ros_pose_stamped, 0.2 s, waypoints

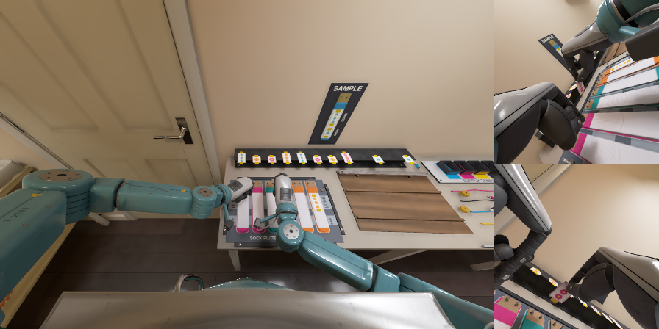R 467 -110 114, 77 0 -64, 64 -12 76, 0, tips 15 38 124, 17 50 125, 6 44 66. L 432 -6 72, 26 -26 -93, -66 65 -37, 0, tips 21 -44 80, 17 -48 124, 6 -44 75. Base. Head 0 50. Camera 111 1 627, 64 0 -77, 0 -100 0
right_pose: {position: {x: 0.4669, y: -0.1101, z: 0.1143}, orientation: {x: 0.677, y: 0.602, z: 0.315, w: 0.281}}
right_gripper: {position: 0.0000}
right_thumb: {thumb_x: 0.0154, thumb_y: 0.0383, thumb_z: 0.1236}
right_index: {index_x: 0.0168, index_y: 0.0499, index_z: 0.1252}
right_middle: {middle_x: 0.0061, middle_y: 0.0436, middle_z: 0.0663}
left_pose: {position: {x: 0.4317, y: -0.0064, z: 0.0724}, orientation: {x: -0.378, y: 0.907, z: -0.173, w: 0.072}}
left_gripper: {position: 0.0000}
left_thumb: {thumb_x: 0.0209, thumb_y: -0.0443, thumb_z: 0.0804}
left_index: {index_x: 0.0172, index_y: -0.0477, index_z: 0.1245}
left_middle: {middle_x: 0.0058, middle_y: -0.0440, middle_z: 0.0746}
base: {forward: 0.0000, left: 0.0000, turn_left: 0.000}
head: {pan: 0.001, tilt: 0.872}

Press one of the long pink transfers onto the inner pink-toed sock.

right_pose: {position: {x: 0.4668, y: -0.1108, z: 0.1141}, orientation: {x: 0.677, y: 0.602, z: 0.316, w: 0.281}}
right_thumb: {thumb_x: 0.0161, thumb_y: 0.0420, thumb_z: 0.1228}
right_index: {index_x: 0.0171, index_y: 0.0486, index_z: 0.1243}
right_middle: {middle_x: 0.0061, middle_y: 0.0437, middle_z: 0.0662}
left_pose: {position: {x: 0.4315, y: -0.0071, z: 0.0724}, orientation: {x: -0.378, y: 0.907, z: -0.173, w: 0.072}}
left_thumb: {thumb_x: 0.0209, thumb_y: -0.0442, thumb_z: 0.0803}
left_index: {index_x: 0.0167, index_y: -0.0474, index_z: 0.1246}
left_middle: {middle_x: 0.0058, middle_y: -0.0440, middle_z: 0.0745}
base: {forward: -0.0009, left: 0.0422, turn_left: 0.000}
head: {pan: 0.000, tilt: 0.871}
